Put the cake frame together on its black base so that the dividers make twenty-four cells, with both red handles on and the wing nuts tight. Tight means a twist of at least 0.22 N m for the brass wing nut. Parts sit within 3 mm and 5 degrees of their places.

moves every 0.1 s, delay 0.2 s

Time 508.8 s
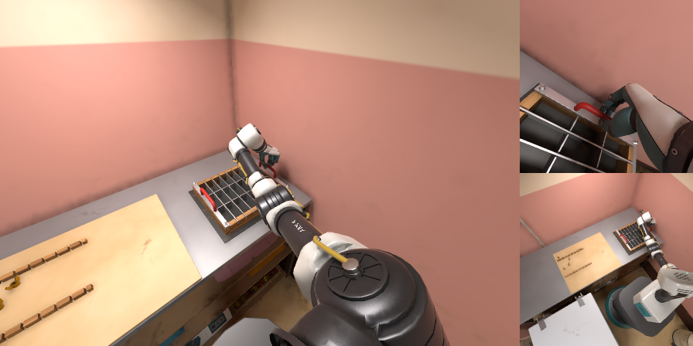C540 R510632424502600499578499563008t515535624i524557626m507557626r490543556l478542551e511598331 E455538

R501499500
hold
hold
hold
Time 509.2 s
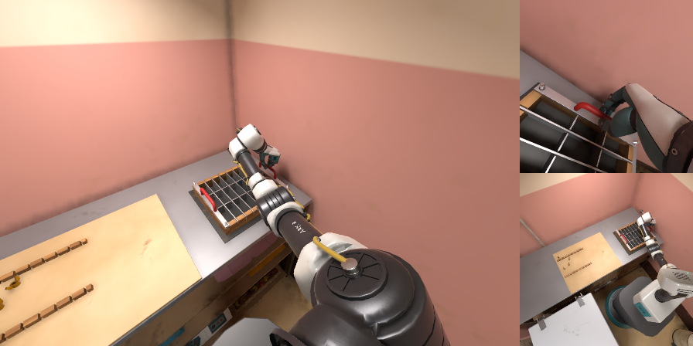C540 R510632423502600499578499563008t515535624i524557626m507557626r490543556l478542551e512598331 E455538

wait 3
R500499498t501508498i500496499m499495498
Rt500499500i500499500m500499500
Rt500498500i500502500m500502500
Rt500496500i500504500m500504500
Rt500493500i500510500m500510500r500499502l500499501
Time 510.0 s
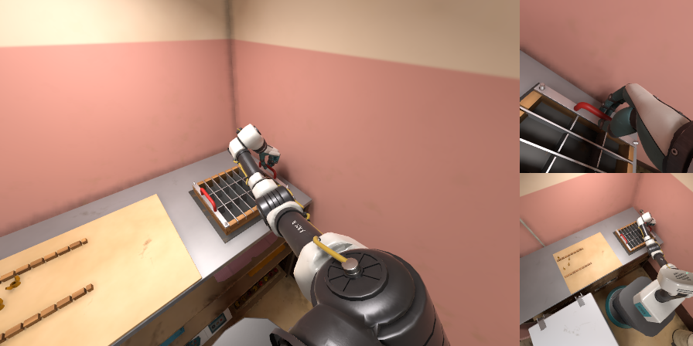C540 R510632424502600499578499563010t515533625i524557626m507558626r490543556l478542551e512598331 E455538

Rt500495500i500508500m500508500r500500504l501498505
R501498498m500504500r500499504l500499503
Ri500501500r500497504l501499505
Rr500498504l500499504
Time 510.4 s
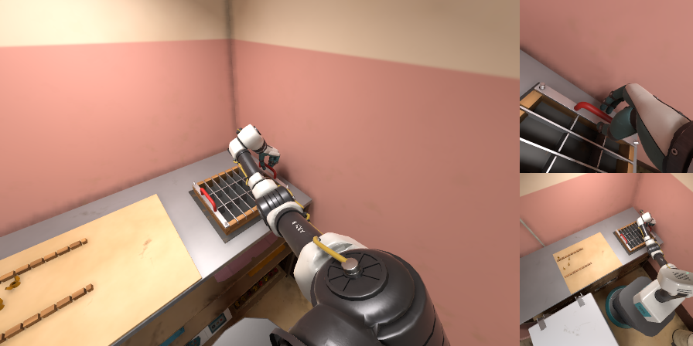C540 R510633424502600499578499563024t515527624i524566626m507567626r490542559l478540554e512598331 E455538

Rr500498503
R500494499r500500502l500500502
R500487499r500500502
R500477498l501500501
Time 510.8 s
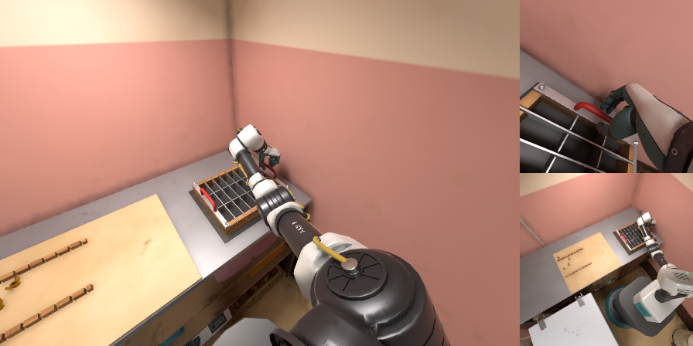C540 R510633424502600499578499563025t515527624i524567626m507567626r490540564l478539558e512598331 E455538

R500467498r500500502
R500468498
hold
R500495498
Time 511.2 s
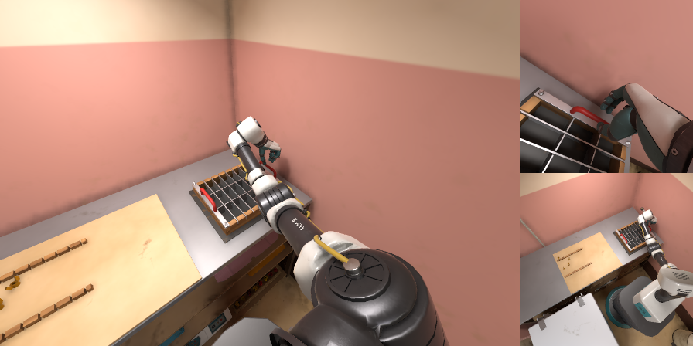C540 R510623424502600500578499562025t515527624i524567626m507567626r490540566l479539559e512596332 E455538

hold
hold
B500500502
B500500506
B500499514
